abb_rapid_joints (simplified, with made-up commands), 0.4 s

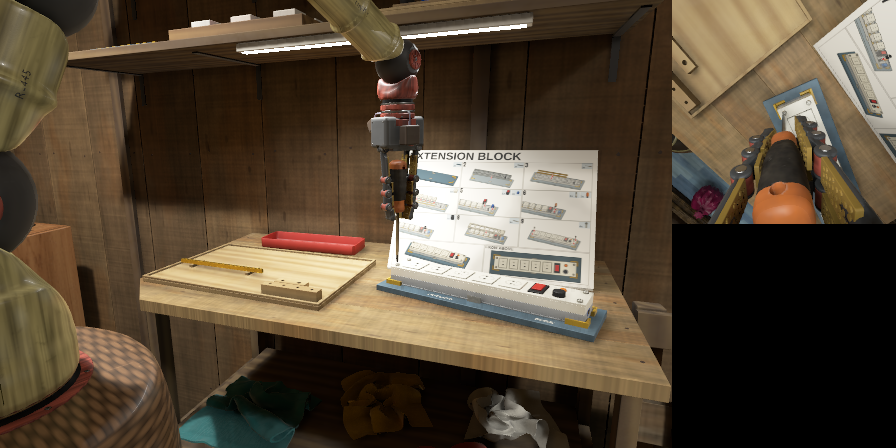R joints 4 23 22 73 0 61 106, 697 -49 964, 0 -1 -100, 94 -33 0, 27. Torso joints 140. Base. Camera -48 -530 1130, 74 64 -21, 65 -76 -2
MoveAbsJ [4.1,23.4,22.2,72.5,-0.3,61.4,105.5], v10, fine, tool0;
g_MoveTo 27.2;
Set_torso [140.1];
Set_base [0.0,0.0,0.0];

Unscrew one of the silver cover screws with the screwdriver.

MoveAbsJ [4.2,23.8,22.5,72.5,-0.4,60.8,103.7], v20, fine, tool0;
g_MoveTo 0.0;
Set_base [0.0,-0.1,0.0];
